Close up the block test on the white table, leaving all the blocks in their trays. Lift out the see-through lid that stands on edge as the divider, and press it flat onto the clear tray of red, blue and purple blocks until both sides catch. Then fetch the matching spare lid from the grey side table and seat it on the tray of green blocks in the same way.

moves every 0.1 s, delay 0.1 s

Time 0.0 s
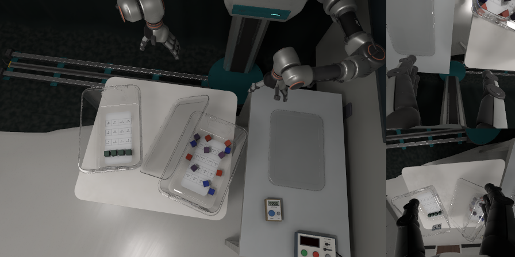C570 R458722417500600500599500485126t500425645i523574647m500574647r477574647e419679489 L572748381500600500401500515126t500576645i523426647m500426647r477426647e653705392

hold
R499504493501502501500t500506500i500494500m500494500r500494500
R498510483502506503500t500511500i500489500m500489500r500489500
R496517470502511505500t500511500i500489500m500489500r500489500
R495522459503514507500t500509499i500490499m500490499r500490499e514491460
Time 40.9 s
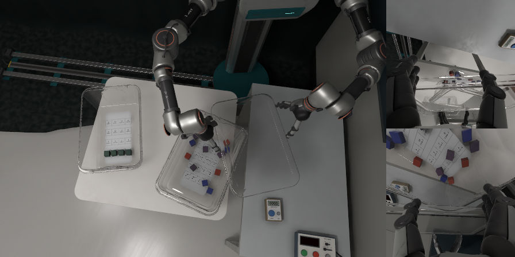C570 R512765338536593508467505594125t500429645i523571646m500571647r477574645e465710413 L593765355470595494508496400123t500570646i523429647m500429647r477425645e677722408

B497486498
B496478498
B494471497
B492464496
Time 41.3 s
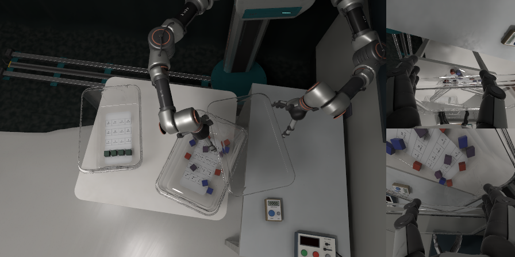C570 R506765339536593508467505594125t500429645i523571646m500571647r477574645e459710414 L588765356470595494507496400123t500570646i523429647m500429647r477425645e671722408

B492458495
B491452495
B489447495
B489442494
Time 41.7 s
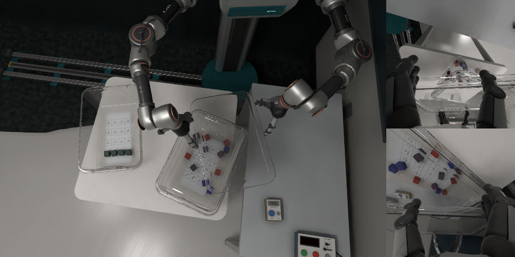C570 R485765343536593507469505595125t500429645i523571646m500571647r477574645e439710418 L567765358470595494506496400123t500570646i523429647m500429647r477425645e651722409

B489438493
B488435493
B488433493
B488432493
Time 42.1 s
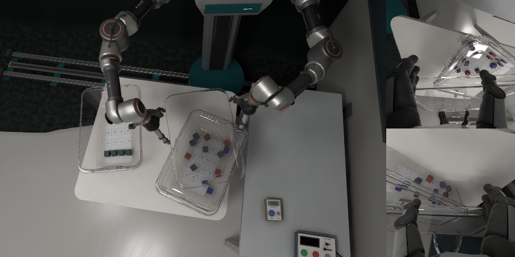C570 R454765348537593506471505595125t500429645i523571646m500571647r477574645e410710425 L536765362470595495504496400123t500570646i523429647m500429647r477425645e622722412

B489431493
B489431493
B489431493
B490433493
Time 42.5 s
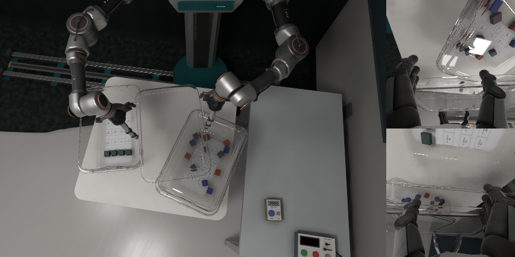C570 R420765355537593506473505596125t500429645i523571646m500571647r477574645e378710432 L502765367470595495502496400123t500570646i523429647m500429647r477425645e589722414

B491436493
B492440493
B493444494
B494448495
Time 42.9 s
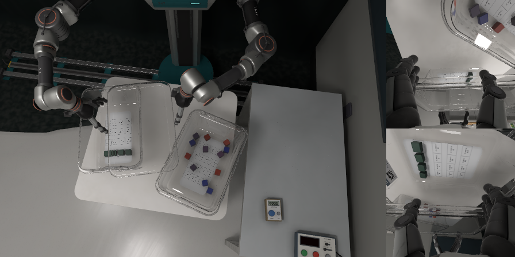C570 R388765361537593505475505597125t500429645i523571646m500571647r477574645e347710439 L470765371470595496499496400123t500570646i523429647m500429647r477425645e558722417

B494453495
B495460496
B496466497
B497473497
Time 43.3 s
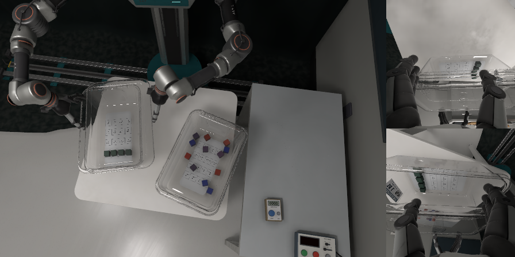C570 R364765365537593504476505597125t500429645i523571646m500571647r477574645e325710444 L447765374470595496498496400123t500570646i523429647m500429647r477425645e535722418

B498481498
B499488499
hold
hold
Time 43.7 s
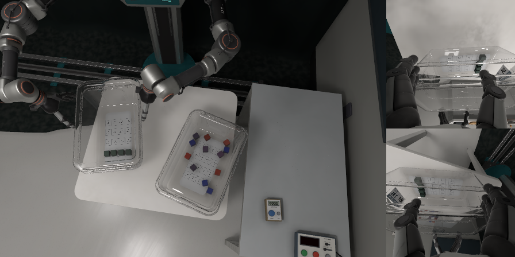C570 R354765367537593504477505597125t500429645i523571646m500571647r477574645e315710446 L437765375470595497497496400123t500570646i523429647m500429647r477425645e525722419

hold
hold
hold
hold
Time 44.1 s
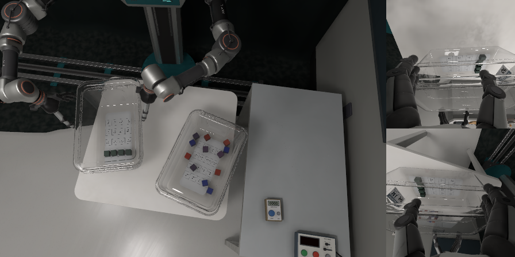C570 R355765367537593504477505597125t500429645i523571646m500571647r477574645e315710446 L437765375470595497497496400123t500570646i523429647m500429647r477425645e525722419

R509506500 L490506500
R507514499 L488514498500502501500
R506523499 L487521497
R506528499500498499500 L487525498
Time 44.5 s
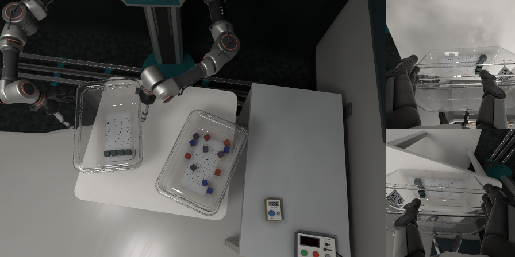C570 R354768366537593504477505597125t500428645i523571646m500571647r477574645e315711445 L436768375470595497497496400123t500570646i523429647m500429647r477425645e524723419

R507523500 L488521500
R509514501 L490513501
R511509501 L492508501
R511507501 L492506501
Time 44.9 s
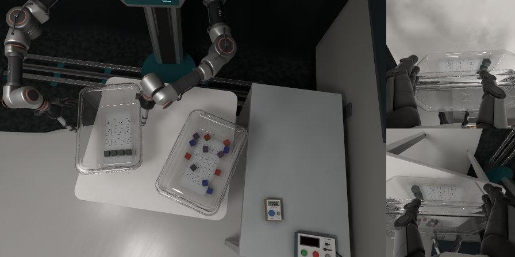C570 R352779366537593504477505597125t500428645i523571646m500571647r477574645e317716445 L435778374470595497497496400123t500570646i523429647m500429647r477425645e522728420

R511506500 L492505501
R510505500 L492504500
R505501500499497500500t500498500i500501501m500501500r500498502 L496501501500502499500i500499500m500499500r500503502
R501498500499497503500t500497500i500502501m500502500r500499502 L501498502500502497500t500505499i500498500m500498500r500502502
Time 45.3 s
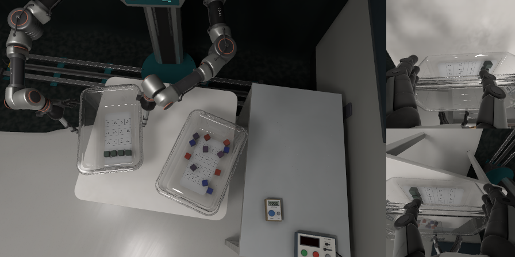C570 R352781366537593504477504597125t500429645i523571646m500571647r477574645e317717445 L435780374470595497497496400123t500570646i523429647m500429647r477425645e522729420

R496497500499498506500t500496499i500502500m500502500r500500501 L506496502500501494500t500505499i500497500m500497500r500501501
R492494500498498508500t500496499 L509494502501501492500t500504499
R493487504498499511500m500501500 L504489505501501493500
R495481507498500512500t500499500i500501500 L498485508500500495500r500499500
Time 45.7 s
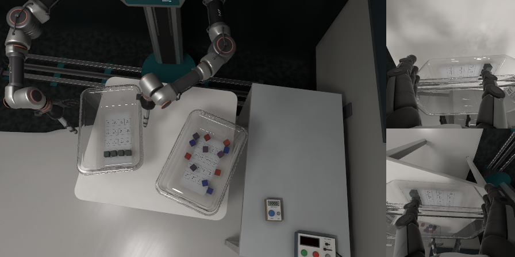C570 R350780366529596504475504597126t500425645i523573647m500574647r477574647e317715445 L438779375478598498495497400126t500575645i523426647m500426646r477427647e521726419

R497486506499500508500 L498488506
hold
hold
hold
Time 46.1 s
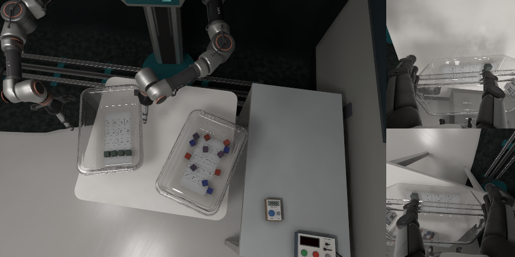C570 R349774368518598502475503597126t500424645i523574647m500574647r477574647e315709446 L437774377482598498495497400126t500576645i523426647m500426647r477425647e520723418

hold
R501499501
R502499501
hold
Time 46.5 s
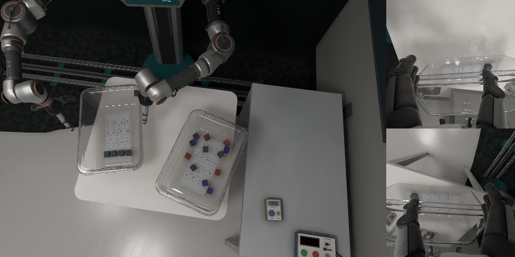C570 R349774368518598502474503597126t500424645i523574647m500574647r477574647e315709446 L437774377482598498495497400126t500576645i523426647m500426647r477425647e520723418

hold
hold
hold
R509496498499499505500 L489495499500500496500
